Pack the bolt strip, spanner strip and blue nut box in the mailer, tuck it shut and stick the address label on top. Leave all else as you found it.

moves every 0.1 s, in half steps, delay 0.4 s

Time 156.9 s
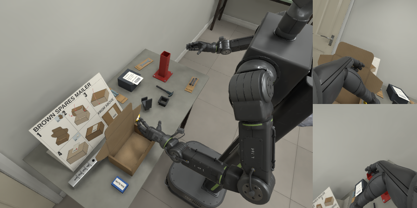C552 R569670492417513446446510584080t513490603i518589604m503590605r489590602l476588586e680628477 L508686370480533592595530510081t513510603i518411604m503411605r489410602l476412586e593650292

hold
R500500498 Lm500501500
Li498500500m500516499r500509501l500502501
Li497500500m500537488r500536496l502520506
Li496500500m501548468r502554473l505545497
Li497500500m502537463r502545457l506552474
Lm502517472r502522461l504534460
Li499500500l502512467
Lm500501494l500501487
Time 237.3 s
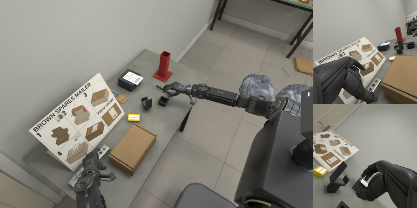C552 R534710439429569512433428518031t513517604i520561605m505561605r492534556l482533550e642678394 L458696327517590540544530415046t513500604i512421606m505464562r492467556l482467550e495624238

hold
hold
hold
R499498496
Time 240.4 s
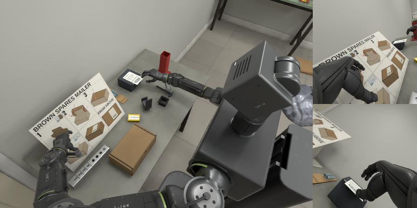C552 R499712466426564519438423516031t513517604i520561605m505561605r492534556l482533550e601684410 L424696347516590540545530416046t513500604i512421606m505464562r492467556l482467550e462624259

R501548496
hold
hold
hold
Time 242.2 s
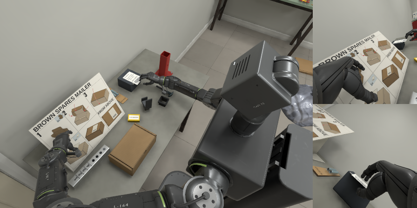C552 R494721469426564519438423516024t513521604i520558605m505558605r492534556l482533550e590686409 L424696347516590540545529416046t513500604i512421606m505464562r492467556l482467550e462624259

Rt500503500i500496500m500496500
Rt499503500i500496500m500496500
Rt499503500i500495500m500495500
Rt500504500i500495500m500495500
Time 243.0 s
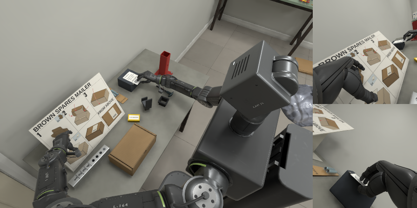C552 R490721471426564519438423516008t513527604i520548605m505548605r492534556l482533550e585685410 L424696347517590540545529416046t513500604i512421606m505464562r492467556l482467550e462624259

Rt501512496i499497498m499495496
Ri499496498r500500497
Rt501509497m500493497l501500498
Rt501507498i499495498r500500498
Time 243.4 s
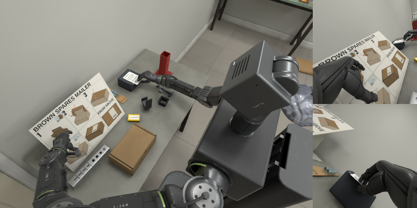C552 R491721471426564519438423516004t513528605i520544606m506546606r492534556l482533550e585685410 L424696347516590540545530416046t513500604i512421606m505464562r492467556l482467550e462624259

Rr500500498l500500498
Rr500500498l500500498
R500500498r500500498l500500498 L504500501t500497500i500502500
R500488500r500500498 L511502504501496494500t500492500i500507500
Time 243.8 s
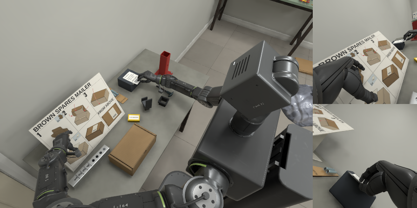C552 R490721471426564519438423516001t513532603i520545605m505546605r492534553l483533548e585685410 L424696347517590541545530416046t513500604i512421606m505464562r492467556l482467550e462624259

R498472502r500500498l500500498 L523506507500490490500t500488500i500511500
R493460503t500508498m499493497r500501498 L536510512501484484500t500489500i500511500
R491452504i499495498m499496498l500501498 L546512516502478480500t500490500i500510500
R489444506t500507498 L555514520504474474500t500499500i500502500
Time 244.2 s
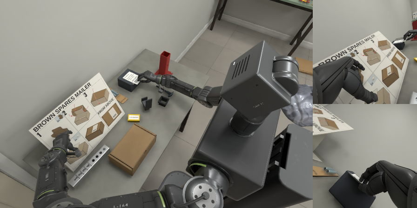C552 R490721471426564520438423516001t513532604i520545605m506546605r492534551l482533546e585685410 L424696347517590540545530416045t513500604i512421606m505464562r492467556l482467550e462624259

R486440509r500501499 L559516521504474472500t501493499i501508499m500500499r500499498l501500499
R486434509i498494498m500497499l500501500 L561520521504472472500t500499500i500503500m500500501r500499500l501500500
R491426504t500508497 L561520521504472472500t500497500
R497418495 L563518522504472472500t500495499i500506499m500499500r500500501
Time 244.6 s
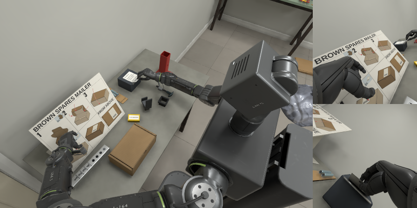C552 R489715472426564519438424516000t513533603i520544604m505542604r492534548l482533544e587683412 L429698349521588543555526421026t513488604i513434606m505464562r492467556l482467550e462625258

R502416480500500502500i499496499m500496498r499501499 L565518522504472470500t500499500i500501500m500499500
R506426446499502506500 L563518520504472470500i500499500
R507440411498504508500 L559518519504474472500
R506450389496504507500 L540512513502482482500
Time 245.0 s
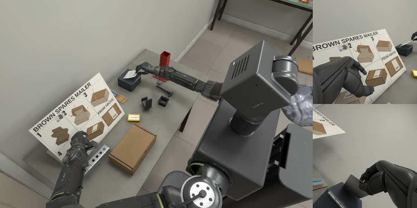C552 R486704473426564520438424516000t512533604i519543604m505542604r492535548l482535543e590679418 L440702354528583549572516432021t513484604i513438606m505464562r492466555l482467550e463631255

R501456382497504505500 Lm500501500
R495460380497502505500e529482508
R489466379497502503500
R483472378495500503500
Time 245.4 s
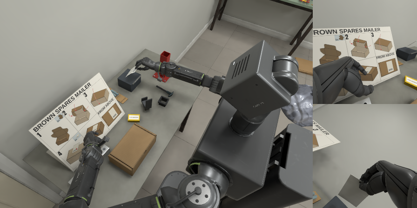C552 R487691466425563520440422518000t512533603i519543605m506542604r491536547l482535543e601674422 L451705358533576556584503446019t513483604i513439605m505463562r492466556l482467550e465640254

R479476379495500503500
R470480381495500505500
R462482383495500505500
R453486386495502505500e436548466
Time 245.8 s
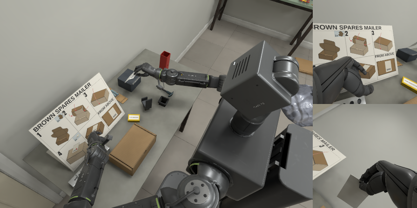C552 R486683444424561521442421521000t512533603i519543605m506542604r491536547l482535543e608670423 L454706359534575558586500449019t513483604i513438605m505464562r492466556l482467550e466643254

R444488390497504505500e423552457
R437490392497504505500e413554447
R430490397499504506500e407552437
R427490400499506506500e403546430
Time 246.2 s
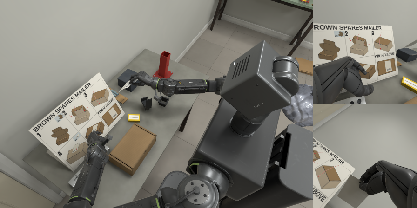C552 R481680423423560520444420524000t512533603i519543605m506542604r491536547l482535543e603674421 L454706359534575558586500449019t513483604i513438605m505464562r492466556l482467550e466643254

R430490407501506506500e407536429
R453494435
hold
R498498491
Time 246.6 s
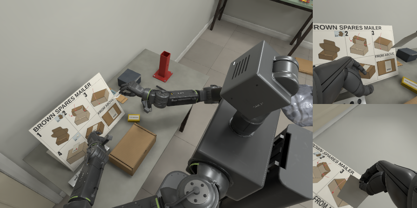C552 R470678404421558521448419527000t512533603i519543605m506542604r491536547l482535543e588684411 L453706359534575558586500449019t513483604i513438605m505464562r492466556l482467550e466643254

hold
hold
hold
hold
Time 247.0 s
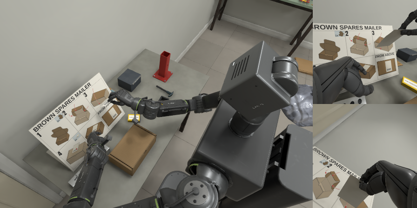C552 R460677391421556524451418529000t512533603i519543605m506542604r491536547l482535543e576689401 L453706359534574558586500449019t513483604i513438605m505464562r492466556l482467550e466643254

R502500502
R503500503
hold
hold
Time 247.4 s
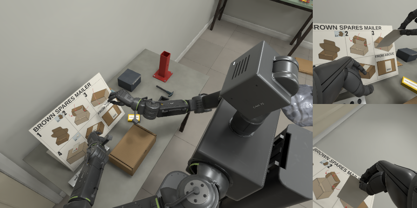C552 R460677391420556523451418529000t512533603i519543605m506542604r491536547l482535543e576689401 L453706359534574558586500449019t513483604i513438605m505464562r492466556l482467550e466643254

hold
B499500500
B493502500
B480505500
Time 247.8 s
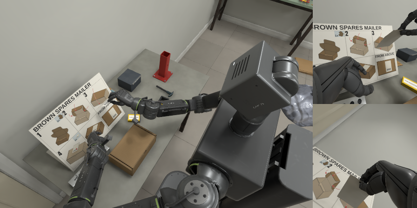C552 R460677391420556523451418528000t512533603i519543605m506542604r491536547l482535543e576689402 L453706359534574558586500449019t513483604i513438605m505464562r492466556l482467550e466643254

B466509499
B455512499
B448513500
B444514500
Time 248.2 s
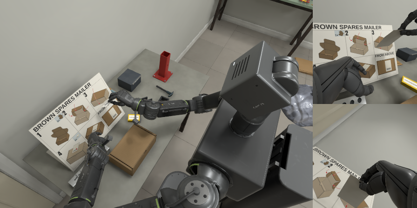C552 R461678390421556523450418529000t512533603i519543605m506542604r491536547l482535543e577689401 L454706358534575557586500449019t513483604i513438605m505464562r492466556l482467550e467643253

B444515499
B447514499
B455511499
B466509500
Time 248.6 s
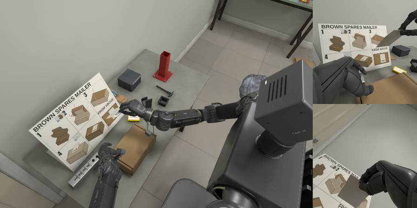C552 R478677374420556523451418528000t512533603i519543605m506542604r491536547l482535543e591689388 L470705342534574558586501449019t513483604i513438605m505464562r492466556l482467550e480643239

B479506500
hold
hold
hold
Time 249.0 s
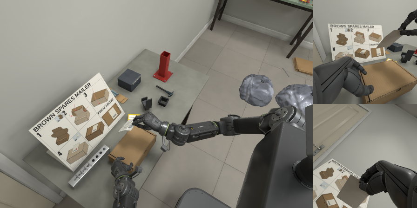C552 R493677359420556524451418528000t512533603i519543605m506542604r491536547l482535543e607689371 L486705327534574558586501449019t513483604i513438605m505464562r492466556l482467550e496643224

hold
hold
L507496495
hold
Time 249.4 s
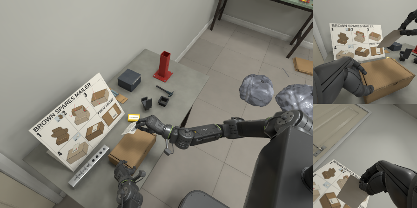C552 R495677357421556524451418529000t512533603i519543605m506542604r491536547l482535543e611689367 L488706325534574557586500449019t513483604i513438605m505464562r492466556l482467550e500643220

hold
hold
hold
hold
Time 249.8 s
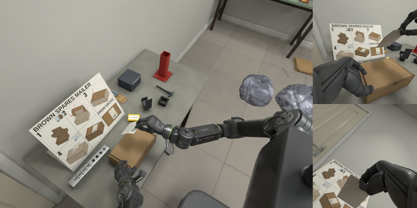C552 R495677357420556524451418529000t512533603i519543605m506542604r491536547l482535543e611689367 L488705325534574558586500449019t513483604i513438605m505464562r492466556l482467550e500643219

R502514500 L491498512
R502532502 L476498527
R499546504 L462498543
R499554504 L452498551
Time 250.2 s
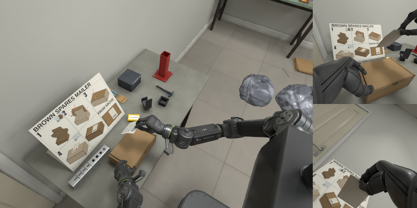C552 R495677357421556524451418529000t512533603i519543605m506542604r491536547l482535543e611689367 L488706325534574558586500449019t513483604i513438605m505464562r492466556l482467550e500643219

R499566504 L444498560
R500574502e509514477 L441496563
R502554502 L457496546
R502526500498500500500
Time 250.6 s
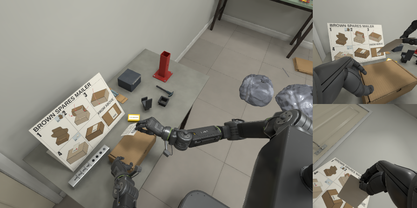C552 R495683357421556524451418529000t512533603i519543605m506542604r491536547l482535543e612690365 L483706330534574558586500449019t513483604i513438605m505464562r492466556l482467550e498642224

hold
L500496498
hold
hold
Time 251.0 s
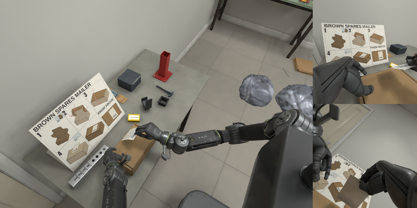C552 R494694358421556524451418529000t512533603i519543605m506542604r491536547l482535543e614693361 L474706340534574557586500449019t513483604i513438605m505464562r492466556l482467550e496638238

hold
R502498500 L504500501
R502496500
L504498501
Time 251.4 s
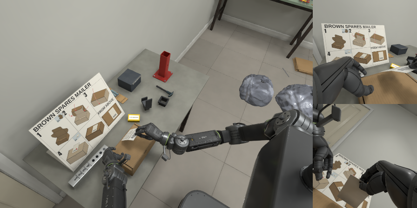C552 R494694358421556523451418529000t512533603i519543605m506542604r491536547l482535543e614693361 L473705340534574557586500449019t513483604i513438605m505464562r492466556l482467550e496637239

hold
hold
hold
R502516500
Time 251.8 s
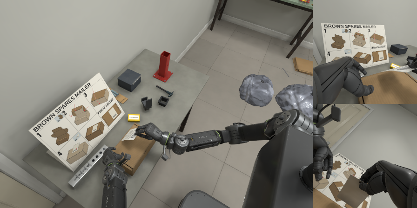C552 R494694358421556523451418529000t512533603i519543605m506542604r491536547l482535543e614693361 L473706340534574557586500449019t513483604i513438605m505464562r492466556l482467550e496637239

R503532503498500502500
R508540502
R513536497 L503500503
R519532490 L516508520
R523532487 L528518539
R523534487 L538524553
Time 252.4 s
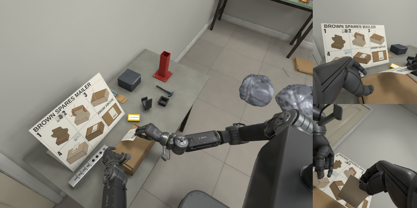C552 R494697358420556523451418530000t512533603i519543605m506542604r491536547l482535543e614693360 L474705340534574557586500449019t513483604i513438605m505464562r492466556l482467550e496637239

R521536488498502498500 L539524557
R516536491496500491500 L537524555e516536548
R511534494491500484500 L537524549e517532547
R507534497488500479500 L532522544e515526542
